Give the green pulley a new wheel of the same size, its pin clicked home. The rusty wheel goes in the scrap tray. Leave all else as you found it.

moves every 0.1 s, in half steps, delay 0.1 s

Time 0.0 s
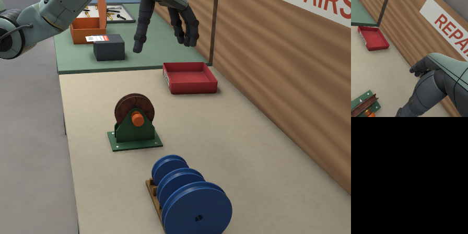C526 R496575510500600500578500563115t519487648i527625649m505626650r484626645e409571500

hold
Rm500498500
Ri497500500m500477498r500488501
Ri495500500m501448482r500451492
Ri493500499m502436455r502430465
Rm502453450r503440438
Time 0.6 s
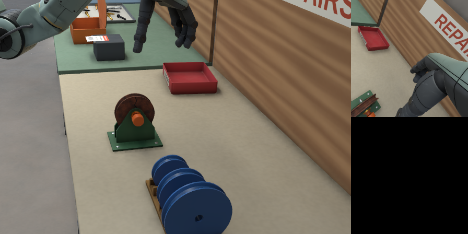C526 R496575510500600500578500563099t519487648i523624649m506585640r483592643e409571500

Rm502480464r504472445
hold
Rm500498492r500500491
Ri500501500m500500494
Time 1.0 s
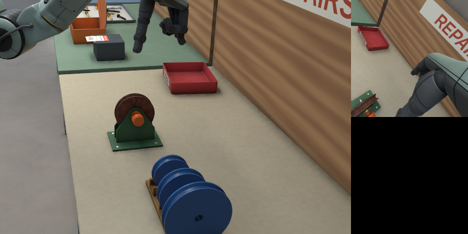C526 R496575510500600500578500563081t520487647i520621650m508553595r487548582e409571500

R495510496500504500500t500503501i500497500m500500496
R489526491500510500500t500507501i500494500
R481546483500518500500t500510501i500491500
R476562476500524500500t500511500i500490500
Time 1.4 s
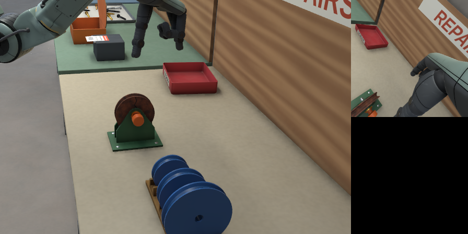C526 R494579509500600500581500558073t520492649i520616650m508553590r487548580e407573500

R470574473500528500500t500510500i500490500
R468578473500528500500t500510500i500489500
R470572473500526500500t500511500i500489500
R475560478498524499500t500511500i500489500
